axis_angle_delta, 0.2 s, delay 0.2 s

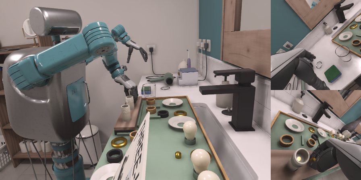R 425 -6 69, 3 5 -100, 76 -65 -1, 10, tips 16 31 124, 24 57 126, 7 57 125. L 428 333 226, 0 0 -100, -100 0 0, 96, tips 15 12 123, 21 -106 124, 4 -106 125. Base. Camera 567 -836 368, -14 95 -28, 99 11 -9

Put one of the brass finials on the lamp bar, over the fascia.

right position: 0.0 0.0 -0.3; gripper: 0.0; thumb: 0.1 0.9 -0.3; index: -0.1 -0.5 -0.2; middle: 0.0 -0.3 -0.1
left position: 0.0 0.0 0.0
